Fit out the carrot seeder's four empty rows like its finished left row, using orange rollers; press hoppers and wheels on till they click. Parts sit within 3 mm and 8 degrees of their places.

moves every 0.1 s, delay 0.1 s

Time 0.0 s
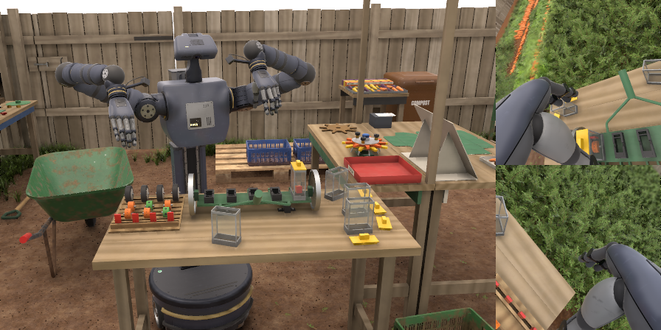C519 R397607620500600500539500408096t515488623i521606624m504606625r487607622l472604602e325564694 L508592659500600500461500592096t515512623i521394624m504394625r487393622l472396602e555572733

hold
B500500502
B500500508
B500500517
B500500525
R502500500 L502500501 B500500533
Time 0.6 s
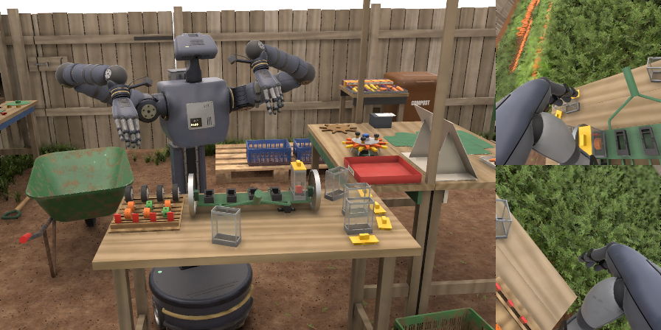C519 R401607618500600500542500409096t515488623i521606624m504606625r487607622l472604602e327564691 L511592661500600500458500591096t515512623i521394624m504394625r487393622l472396602e555572736

B500500540
B500500547
R501499501 B500500553
B500500559
L501500501 B500500565
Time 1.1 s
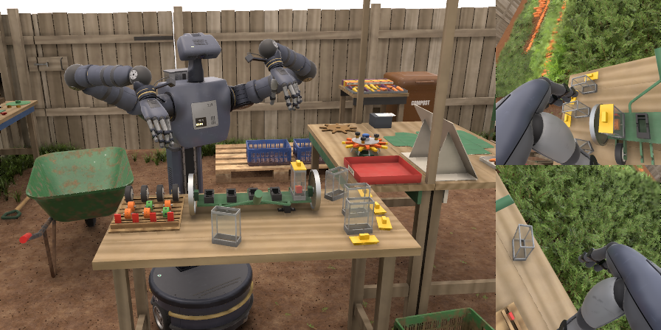C519 R432607615500600500559500420096t515488623i521606624m504606625r487607622l472604602e345564671 L531592679500600500441500580096t515512623i521394624m504394625r487393622l472396602e559572762

R501500500 B500500570
B500500574
L500500501 B500500576
R500499501 B500500579
B500500581
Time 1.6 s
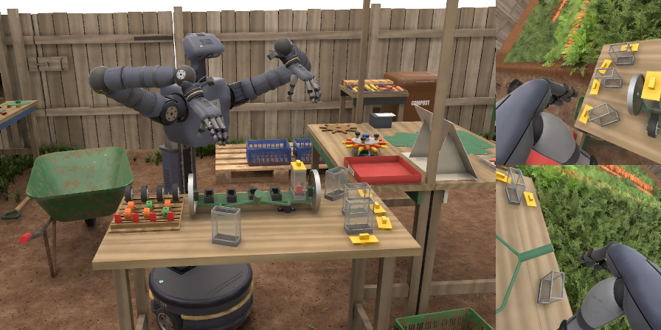C519 R471607620500600500578500437096t515488623i521606624m504606625r487607622l472604602e369564654 L550592707500600500422500563096t515512623i521394624m504394625r487393622l472396602e558572791

B500500582
B500500582
B500500581
B500500580
B500500577
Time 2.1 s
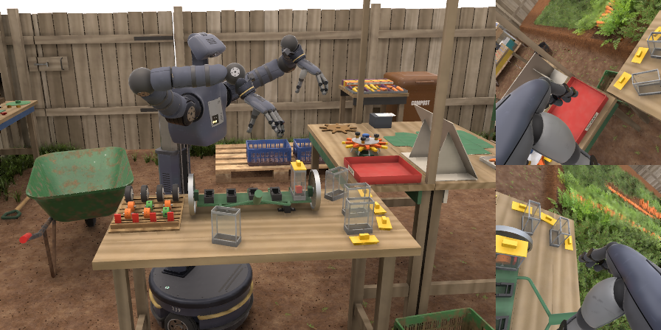C519 R518607642500600500594500467096t515488623i521606624m504606625r487607622l472604602e415564639 L564592750500600500406500533096t515512623i521394624m504394625r487393622l472396602e541572835

B500500574
B500500570
B500500566
B500500560
B500500554
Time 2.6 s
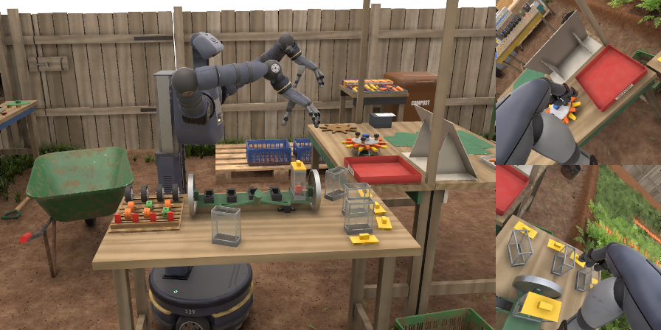C519 R546607666500600500600500490096t515488623i521606624m504606625r487607622l472604602e443564638 L565592782500600500400500510096t515512623i521394624m504394625r487393622l472396602e524572857

R499500499 B500500548
B500500541
L500500499 B500500533
B500500526
B500500518
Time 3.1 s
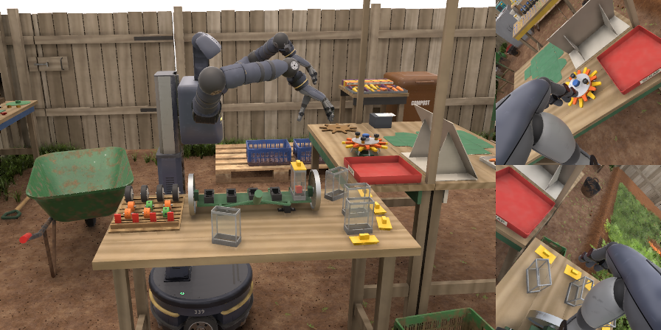C519 R560607685500600500600500506096t515488623i521606624m504606625r487607622l472604602e466564642 L561592803500600500400500494096t515512623i521394624m504394625r487393622l472396602e507572871

R499500498 L500499498 B500500510
B503500503
B512500500
B525500499
B537500499
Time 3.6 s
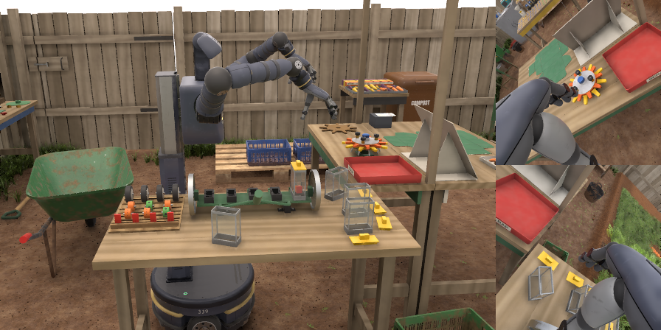C519 R565606688501600500600499509096t515488623i521606624m504606625r487607622l472604602e472564643 L562591806501600500400501491096t515512623i521394624m504394625r487393622l472396602e506572874

B548500500
B556500500
B560500500
B561500500
B558500500
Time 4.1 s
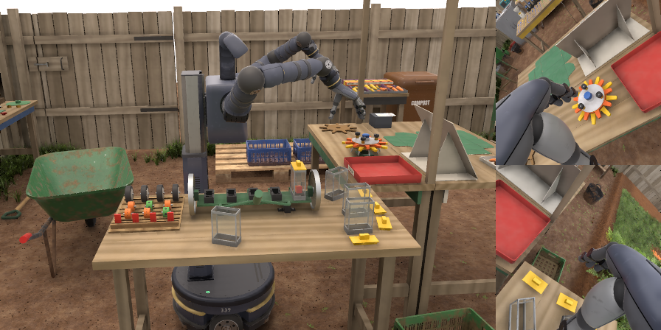C519 R594607691500600500600500509096t515488623i521606624m504606625r487607622l472604602e498564646 L592592809500600500400500491096t515512623i521394624m504394625r487393622l472396602e532572876

B552500500
B543500500
B532500500
B518500500
B506500499
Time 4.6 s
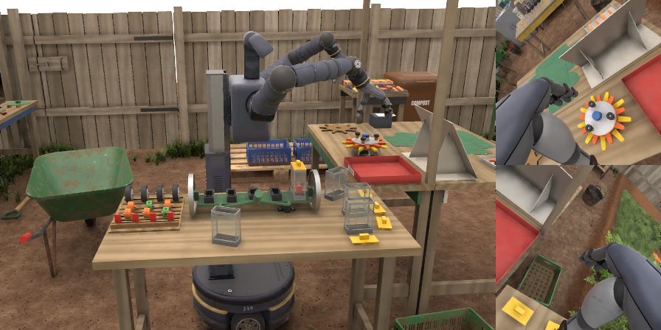C519 R619608693500600500600500509096t515488623i521606624m504606625r487607622l472604602e524564648 L616592811500600500400500491096t515512623i521394624m504394625r487393622l472396602e558572878

L495498500 B500500495
B499500489
B500500481
B500500474
R501501499 L502501498 B500500468
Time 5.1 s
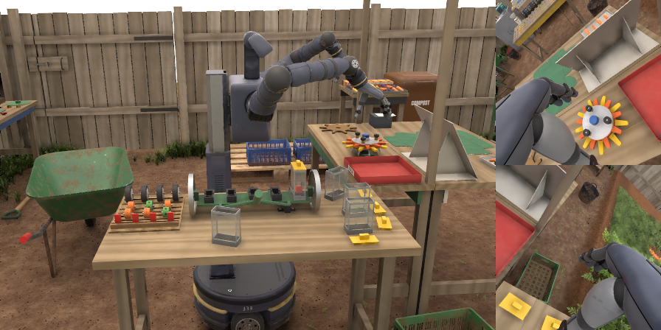C519 R615607688500600500600500505096t515488623i521606624m504606625r487607622l472604602e522564647 L617592806500600500400500495096t515512623i521394624m504394625r487393622l472396602e563572876

B500500462
B500500456
R499500499 B500500450
B500500445
B500500440
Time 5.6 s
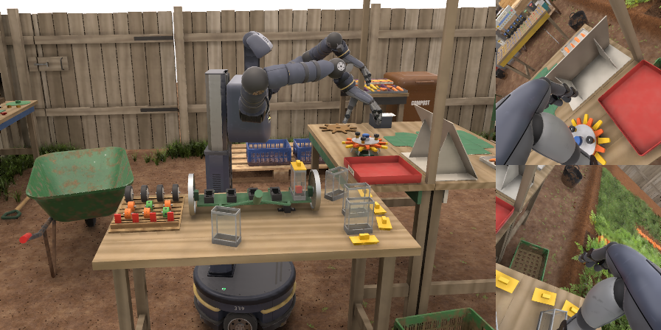C519 R599607668500600500599500489096t515488623i521606624m504606625r487607622l472604602e502565643 L621592784500600500401500512096t515512623i521394624m504394625r487393622l472396602e578572863

B500500435
L499499499 B500500431
R498499500 B500500427
B500500424
B500500422
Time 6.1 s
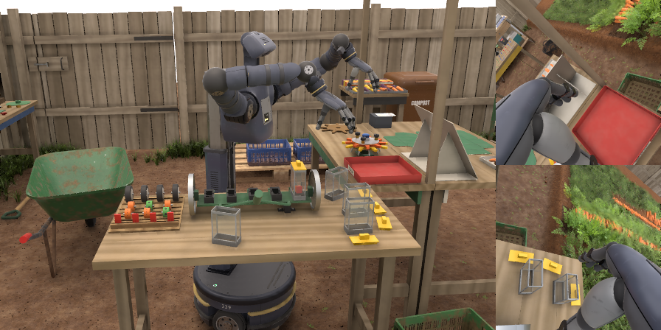C519 R568607643500600500593500463096t515488623i521606624m504606625r487607622l472604602e469565644 L619592749500600500407500537096t515512623i521394624m504394625r487393622l472396602e598572838

R500500500 B500500420
B500500418
B500500416
B500500416
B500500416
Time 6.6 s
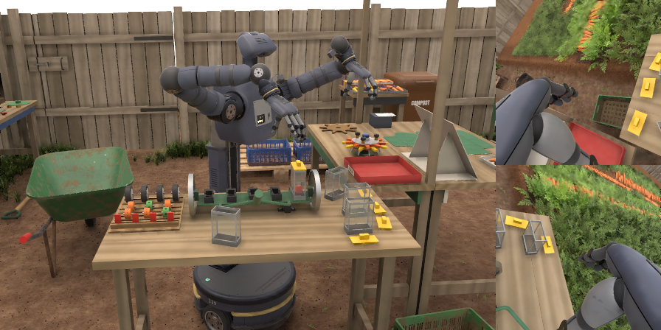C519 R519607623500600500575500434096t515488623i521606624m504606625r487607622l472604602e423565660 L603592706500600500425500566096t515512623i521394624m504394625r487393622l472396602e614572793

B500500417
B500500418
B500500420
B500500422
B500500425
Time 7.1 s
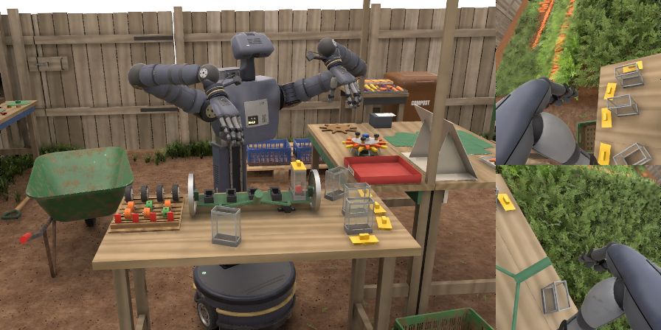C519 R477607621500600500554500416096t515488623i521606624m504606625r487607622l472604602e397565680 L580592677500600500446500584096t515512623i521394624m504394625r487393622l472396602e615572761

B500500429
B500500433
B500500437
B500500441
B500500447
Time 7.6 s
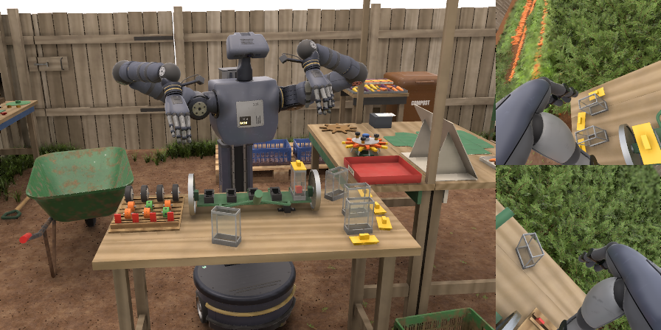C519 R438607629500600500530500405096t515488623i521606624m504606625r487607622l472604602e375565707 L552592656500600500470500595096t515512623i521394624m504394625r487393622l472396602e607572728

L501500501 B500500452
R501500500 B500500458
B500500464
R501499500 B500500471
R501499500 L501500500 B500500477
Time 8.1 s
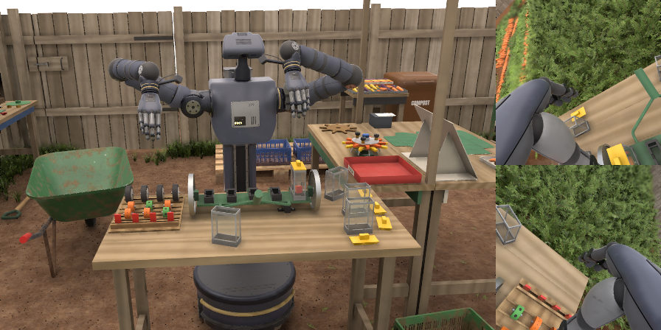C519 R415607639500600500514500401096t515488623i521606624m504606625r487607622l472604602e366565728 L532592648500600500486500599096t515512623i521394624m504394625r487393622l472396602e598572708

B500500484
R502500500 L502500501 B500500491
hold
L501500500
hold
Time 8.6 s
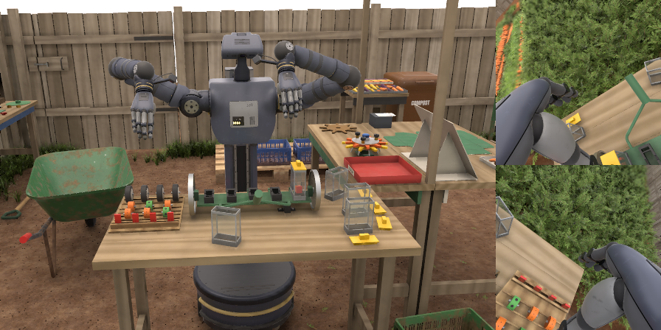C519 R409607643500600500510500400096t515488623i521606624m504606625r487607622l472604602e364564735 L528592646500600500490500600096t515512623i521394624m504394625r487393622l472396602e594572703

hold
hold
hold
Ri501500500r500487501l500497502
Ri502500500m501500500r500460494l502476507
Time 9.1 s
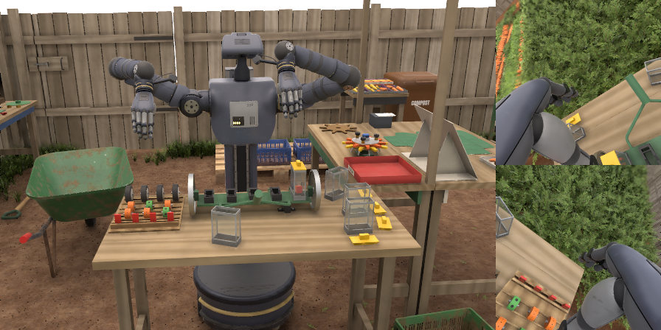C519 R410607642500600500510500400096t515488623i521606624m504606625r487606622l472604602e364564735 L528592646500600500490500600096t515512623i521394624m504394625r487393622l472396602e594572703

Ri502500500m502500500r502439468l506444494
Rm502500500r503450451l507440465
Rr502477453l504463454
Rl501492467
Rr500500491l500501486
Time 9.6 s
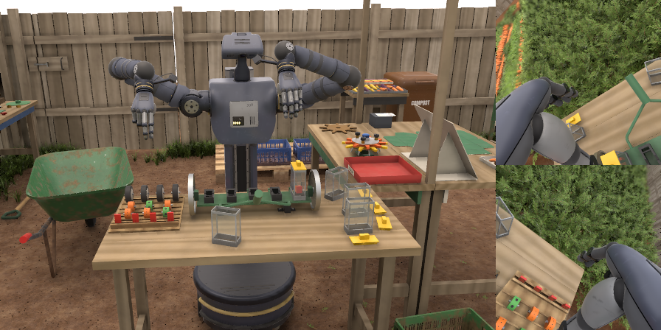C519 R410607642500600500510500400096t515488623i523606624m506606625r490540571l478538569e364564735 L528592646500600500490500600096t515512623i521394624m504394625r487393622l472396602e594572703

Rt500501501i500497501m500498500l501501494
R501502502500498500500t500510501i500487501m500490500l501500497 L505501502
R501505504500495500500t500512501i500486501m500488500 L511503504
R503510508500491500500t500515501i501489500m500488500 L522507509
R504515512500487500500t500513500i501490500m500488500 L533510513500501500500
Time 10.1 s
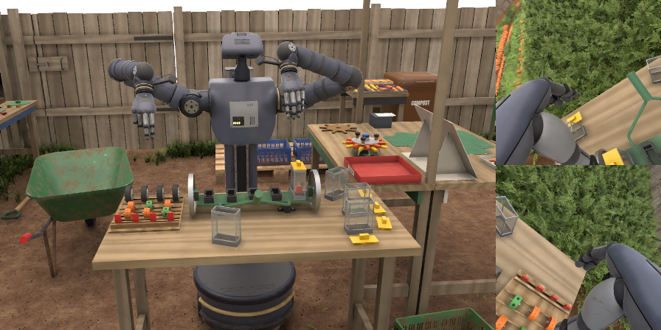C519 R410610644500600500517500402077t515500624i523591626m506594625r490540566l479539560e362568735 L533593648500600500490500600096t515512623i521394624m504394625r487393622l472396602e599574705

R505518515500484500500t500513500i500489500m500488500 L541513515
R505519516500483500500t500513500i500489500m500488500 L544514516
R504520516500483500500t500502500i500499500m500496500 L544513517500501500500e531517535
R504520515500483500500t501518497i499492499m500492498r500500498l500500498 L543513517
R504520515500482500500t500502500i500496500m500495500r500500499l500499500 L543514517
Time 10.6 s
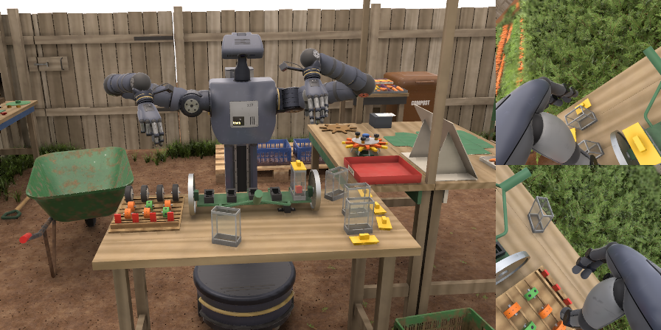C519 R412619652500600500544500410052t515514624i524581626m506581625r490540566l479539560e356582737 L554600655500600499492501600096t515512623i521394624m504394625r487393622l472396602e613582719

R504520516501482500500i500499500m500498500l500499500 L543514516501501500500
R505520516500483500500t501519496i499488498m500489498r500500499l500500499 L542515515
R505520515500483500500t500499500i500499500m500499500r500500501l500501500 L539516514
R504520515500482500500 L529516512500501499500
R504520516500482500500t499488502i501506501 L519515507
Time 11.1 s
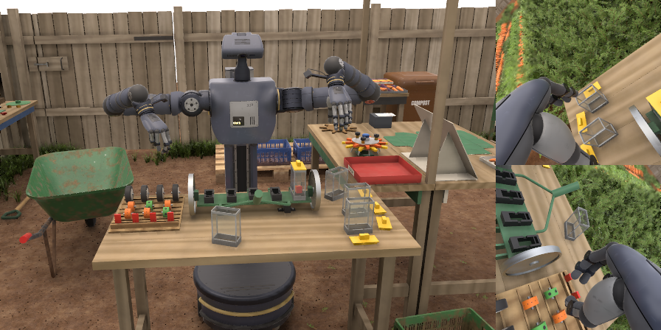C519 R415630660500600500571500430030t516527623i523571625m506572624r490540565l478539559e353604737 L576608664500600500493500600096t515512623i521394624m504394625r487393622l472396602e625593739

R504521516500483500500 L509511503
R503521515501483500500
R504520515501482500500 L500501500
R504520516500482501500
R505520516500483500500
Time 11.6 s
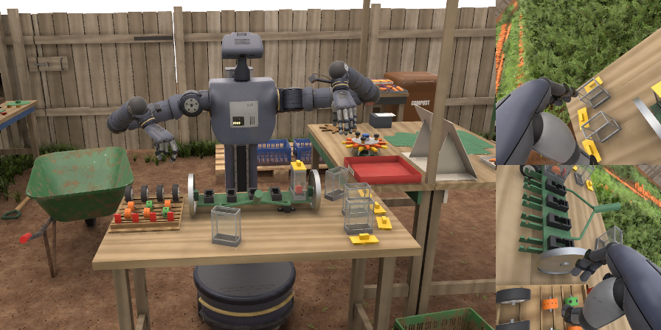C519 R417641669500600500591499458043t515518624i524575626m506575625r490540566l478539559e355623737 L579612665500600500494500600096t515512623i521394624m504394625r487393622l472396602e627596745

R505520515501483500500
R504520515501482500500
R504520516500482500500e502508504
R504521515500484500500
R504521514500485500500
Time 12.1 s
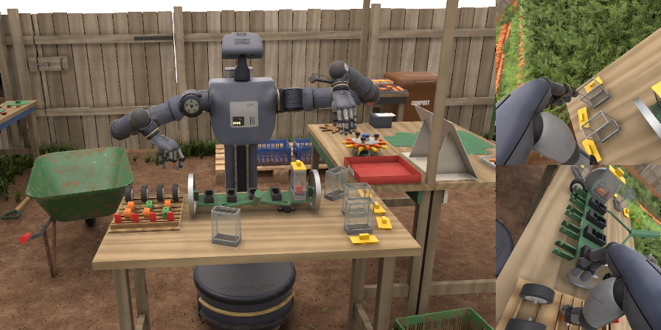C519 R420653677500600500600500490043t515518625i524575626m506575625r490540566l478539559e356630739 L579612665500600500494500600096t515512623i521394624m504394625r487393622l472396602e627596745

R503521511500488500500
R502519507500492500500
R501512504500496500500
R500505501
hold
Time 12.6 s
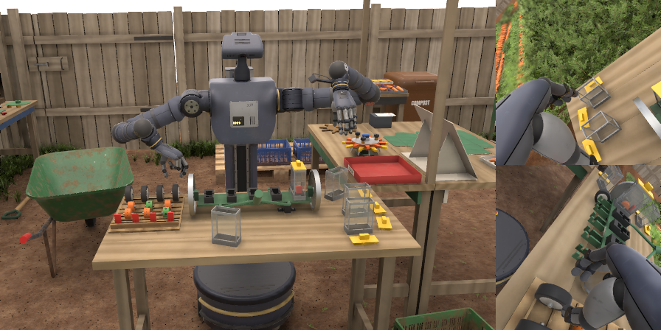C519 R421662681500600500600500506043t515518625i524575626m506575625r490540566l478539559e358635741 L579612665500600500494500600096t515512623i521394624m504394625r487393622l472396602e627596745

hold
R501511500t500503500i500498500m500499500
R502522500t500506500i500495500m500496500
R501526500t500506500i500495500
R500523500t500505500i500495500m500496500
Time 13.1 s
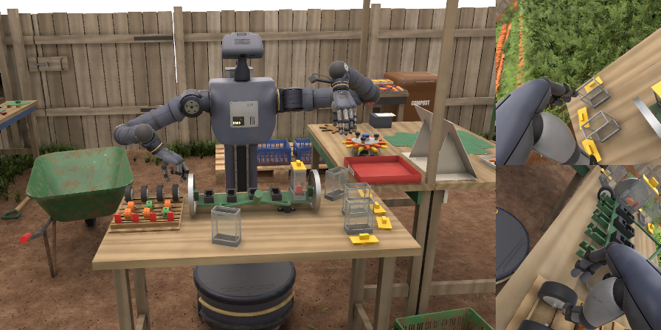C519 R422668681500600500600500506036t515522625i524572626m506573625r490540566l478539559e359637742 L579612665500600500494500600096t515512623i521394624m504394625r487393622l472396602e627596745

R500515500t500505500i500495500m500496500
R500508500t500504500i500494500m500496500
Rt500504500i500494500m500496500
Rt500505500i500494500m500496500
Rt500505500i500494500m500496501
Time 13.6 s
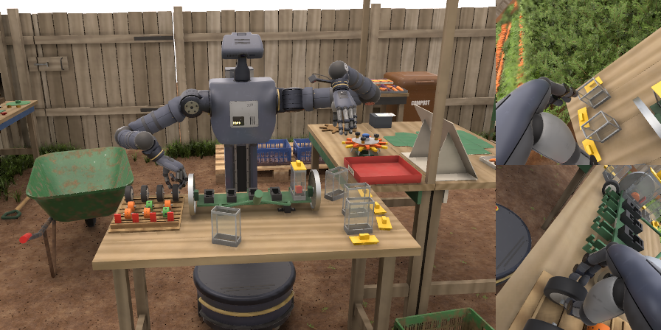C519 R422674681500600500600500506022t515528625i524564626m506567625r490540566l478539559e360640743 L579612665500600500494500600096t515512623i521394624m504394625r487393622l472396602e627596745

Rt500500499i500499500m500496501
Rt500499499m500495500
Rt500502499i499498499m500499499
R500500500501500500500t501512497i499493498m500497498r500500499l501500499
Rt502521495i499489497m500494497r500500497l501500497
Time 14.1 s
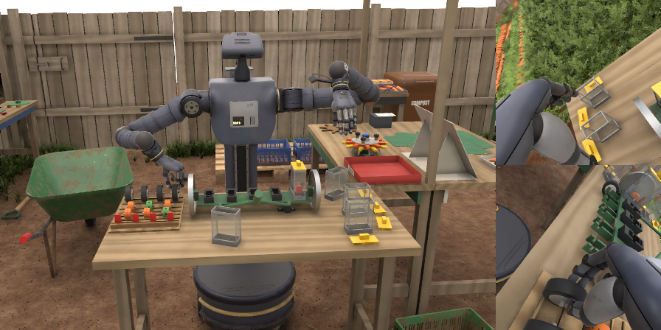C519 R422674681500600500600500506020t515528624i524562626m506563625r490540566l478539559e360640743 L579612665500600500494500600096t515512623i521394624m504394625r487393622l472396602e627596745

Rt503526492i498487496m500490496
Rt503524492i498487496r500500497
Ri497486495m499489495r500500497l501500498e498496501
Rl501501498e492483500
Rr500500497l500500498e487468498
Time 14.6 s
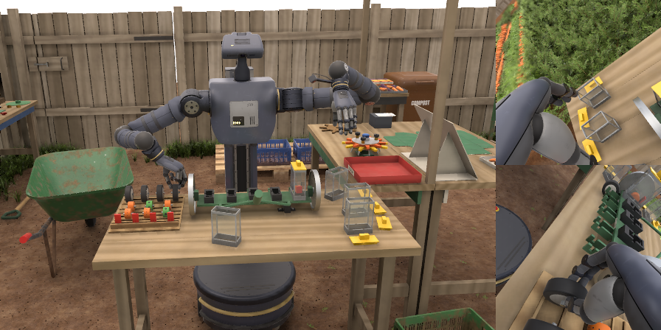C519 R422674681500600501600500506016t515531624i524562626m506563625r490540561l479540555e358637743 L579612665500600500494500600096t515512623i521394624m504394625r487393622l472396602e627596745

Rm500490496r500500497l500500498e487463497
Re489463496
Rr500501498l500501498e491462495
Re494463493
R500500500e496468494
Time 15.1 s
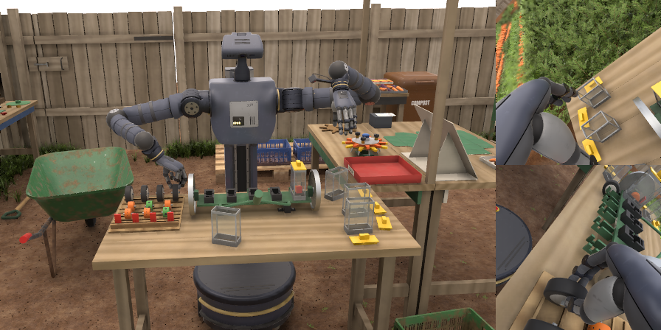C519 R422674681500600500600500506016t515531624i524562626m506563625r490540558l479541552e353616740 L579612665500600500494500600096t515512623i521394624m504394625r487393622l472396602e627596745

Rr500501499l500501499e498482497
hold
hold
Rr499501499
Re500509503
